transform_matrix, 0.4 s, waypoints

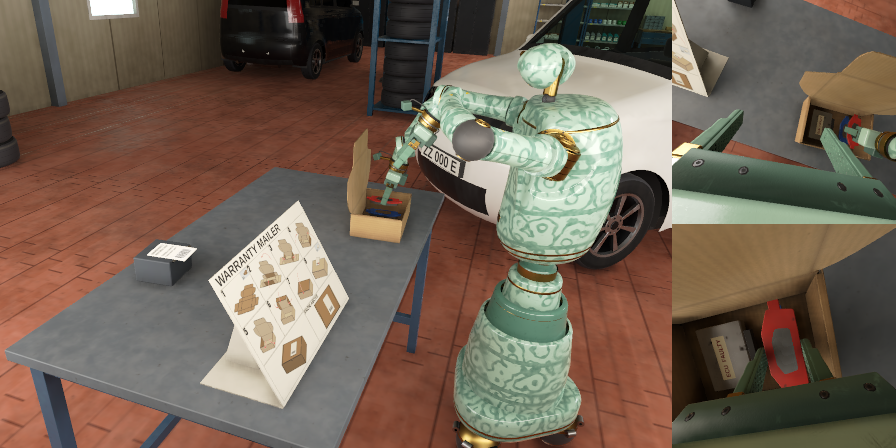R 544 -99 872, 26 0 -97, -2 -100 0, 47. L 477 183 1120, 55 4 -84, 4 -100 -2, 108. Base. Camera 330 1617 1571, 20 -88 -43, -97 -24 4
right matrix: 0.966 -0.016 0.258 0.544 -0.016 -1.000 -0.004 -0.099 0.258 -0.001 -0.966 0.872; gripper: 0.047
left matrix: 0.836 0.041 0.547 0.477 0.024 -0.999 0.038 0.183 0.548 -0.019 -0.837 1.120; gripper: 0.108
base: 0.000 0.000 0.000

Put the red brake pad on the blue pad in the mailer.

right matrix: 0.965 -0.016 0.262 0.543 -0.016 -1.000 -0.002 -0.099 0.262 -0.002 -0.965 0.839; gripper: 0.037
left matrix: 0.836 0.041 0.546 0.477 0.024 -0.999 0.038 0.183 0.547 -0.019 -0.837 1.120
